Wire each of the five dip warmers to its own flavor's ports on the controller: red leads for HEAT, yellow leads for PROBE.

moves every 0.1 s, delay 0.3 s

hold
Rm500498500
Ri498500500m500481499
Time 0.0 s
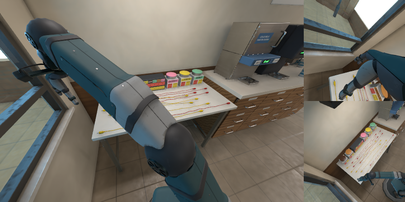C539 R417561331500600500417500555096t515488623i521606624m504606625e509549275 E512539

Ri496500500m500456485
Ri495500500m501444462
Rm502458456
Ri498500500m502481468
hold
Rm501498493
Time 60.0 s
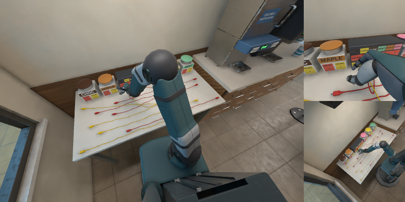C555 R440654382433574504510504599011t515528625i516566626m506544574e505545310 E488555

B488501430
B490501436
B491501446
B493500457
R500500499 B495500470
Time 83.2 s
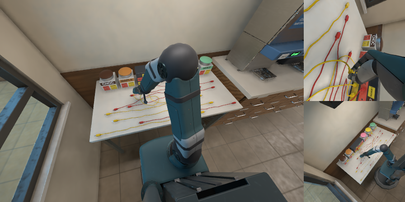C555 R477660383530582549406517529001t514535624i516557625m507545563e516540307 E488555

R441503501500488497500
R441504501500489497500
R442506500500489497500
R442507500500489497500t507526489
R442508501500489496500
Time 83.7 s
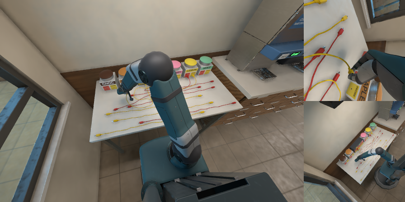C555 R446661385523581554403524506001t514535624i516557625m507545563e502548311 E488555

R444511502500489496500
R450516509500490495500
R461519516500491494500
R485518521501495495500
R508514521501499497500t503526489
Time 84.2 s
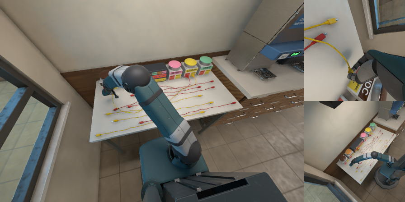C555 R415666387518580558406531486001t516535624i516557625m507545563e486562315 E488555

R514507515
R508503507500500499500t502523491i504479491
R502501502t501516494i502486495
Rt501513496i502489497
hold
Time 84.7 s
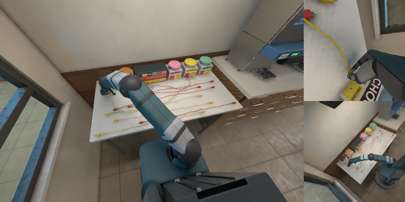C555 R409673396520578559410538479001t517535624i516557625m507545563e480576322 E488555

Rt501512496i502488496
Ri502487495
hold
hold
hold
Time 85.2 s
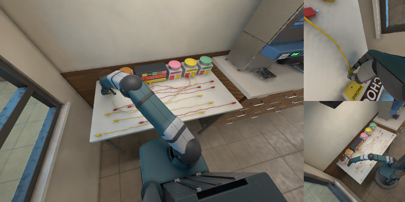C555 R410674397520578559410539479002t516535624i516559626m507545563e480577322 E488555

R504501505500496496500
R508502511500492491500
R509502514499491491500
R507502515499493493500t501513496i502486496
R503500513500496496500t501512496i502488496
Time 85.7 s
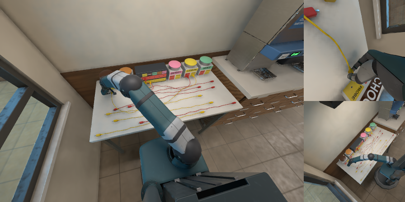C555 R410674398521577560412541477002t516535624i516559626m507545563e480577323 E488555

R500500509t501513496i502486495
R499500506t501512496i502487495
hold
R500500502i502488496
R500500502t501515495i503485495
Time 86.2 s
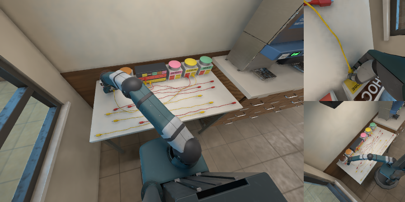C555 R413674404523576561420550468002t516535624i516559626m507545563e480584327 E488555

Rt501517494i503483494
Rt501519493i503480492
Rt501523491i504476490
R500500504501501501500t502525489i505474488
R500499507501502502500
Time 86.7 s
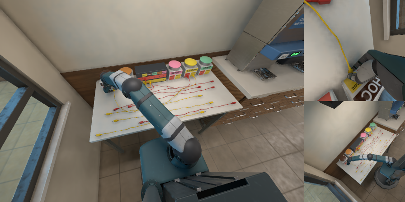C555 R412674405523575562420550468002t516535624i516558626m507545563e480585327 E488555

R500499508
R499500507500499499500t501524490
R500499508499498497500
R500499509499498497500
R500499509500498498500
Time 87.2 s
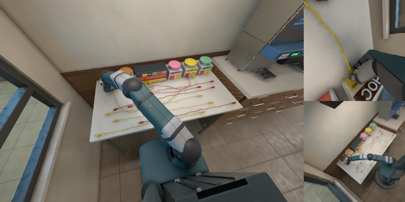C555 R412674406523575562418549470001t517536624i516558626m507545563e480585328 E488555

R500500509500498499500
R500500509
R499500508
R499501508
Rt497523490
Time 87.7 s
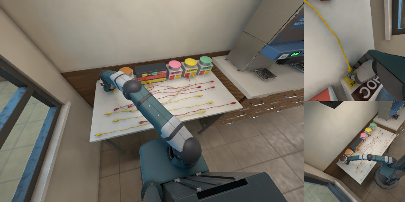C555 R412674408524575561422553466001t518536624i516559626m507545563e479590329 E488555

Rt498523490
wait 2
R501501505t499512496i502486495
R501502502t499500500i500499500
R501502500t500497500i500502500
R502502499500500500500t500495500i500503500
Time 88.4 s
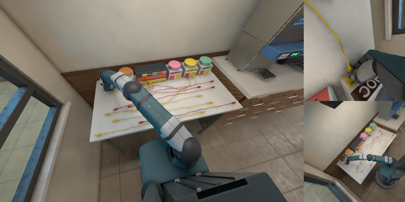C555 R412674409524575561422553465000t520537623i516559626m507545563e479592330 E488555

Rt498493500i499506499m500500502
Rt497494501i499505499m500501504
R499499499t496496501i499503499m500499504
Ri499500500m499498507
Rt498500500i500499500m499498506
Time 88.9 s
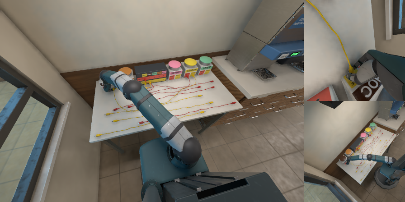C555 R412674408524575561422553466007t520532623i516564626m507545563e479590329 E488555

Rt499500500m500501504
R499493495500501501500m500500502
R497482485499503502500i500499500m500500502
R500473476497509505500m500500502
R507471471495519509500m500500502
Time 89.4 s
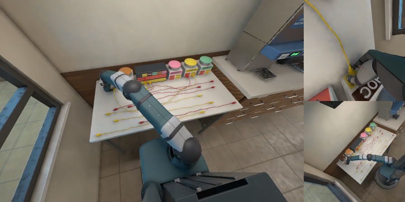C555 R412674408524575561422553466011t516528624i515566626m506543571e479590329 E488555

R515474470494525511500
R520479473493527512500
R522485477492528512500
R524489480492528512500
R527492482492528512500
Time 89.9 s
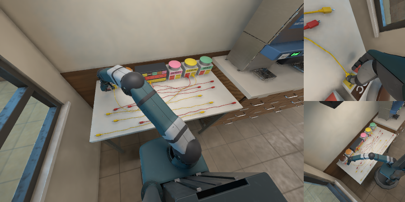C555 R415662396528582550410541484011t516528624i515566626m506544574e484571321 E488555

R529494484493528513500
R530496486493527513500
R531497486492527512500
R532498487492527513500
R532500488493527513500
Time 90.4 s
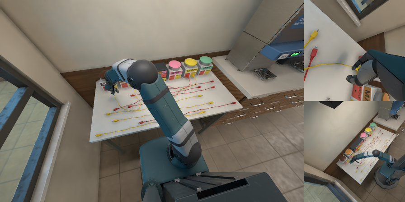C555 R428657384526594524406519529011t516528624i515566626m506543574e495554314 E488555

R532501487493527514500
R533502487493527514500
R533503486493527514500
R532506486492526514500
R530510485492526515500
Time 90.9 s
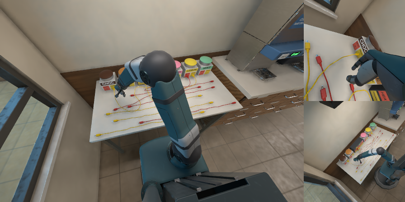C555 R444657375507600502429504570011t516528624i515566626m506543574e506544307 E488555

R529516485493526516500
R523524488494522514500
R514532494495517511500
R506529498496511507500
R502515500
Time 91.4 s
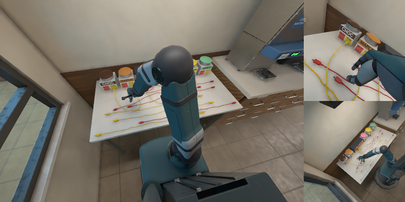C555 R459661367477597492471501596011t516528624i515566626m506543574e513539303 E488555

R502504500500501501500
hold
hold
hold
R500499500
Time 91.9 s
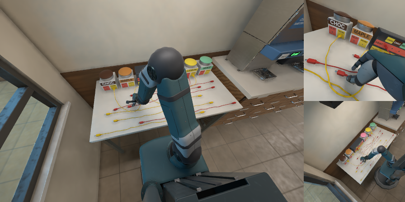C555 R462671365464593492487504599011t516528624i515565626m506543574e510543310 E488555

hold
hold
hold
R487506498500497500500
R476513496501495500500
R480519497501495500500
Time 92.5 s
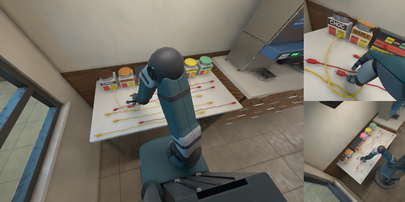C555 R462671365464593492487504599011t516528624i515565626m506543574e510543309 E488555

R491520498
R497513498
R499505499
hold
hold
